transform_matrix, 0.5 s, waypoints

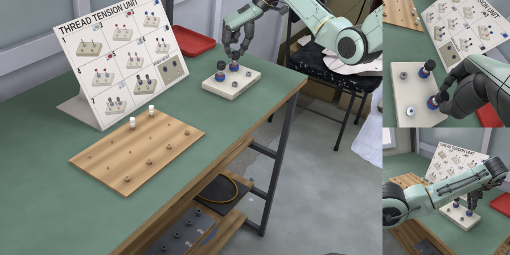R 679 -86 95, 0 0 -100, 68 73 0, 9, tips 12 36 149, 28 74 150, 8 54 84, -13 50 74. Camera 4 1029 721, 48 -64 -59, -77 -63 6
matrix: -0.730 0.683 -0.003 0.679 0.683 0.730 0.000 -0.086 0.002 -0.001 -1.000 0.095; gripper: 0.009; thumb: 0.012 0.036 0.149; index: 0.028 0.074 0.150; middle: 0.008 0.054 0.084; ring: -0.013 0.050 0.074

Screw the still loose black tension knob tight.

matrix: -0.729 0.684 -0.003 0.679 0.684 0.729 0.000 -0.087 0.002 -0.002 -1.000 0.095; gripper: 0.017; thumb: 0.020 0.030 0.149; index: 0.021 0.080 0.150
